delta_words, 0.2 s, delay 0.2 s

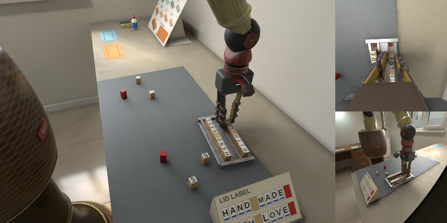R 187 461 499, 3 100 0, 97 -3 22, 28. Camera 522, -1 65 76, 100 2 0

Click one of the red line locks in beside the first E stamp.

R right 1 up 8 away 1
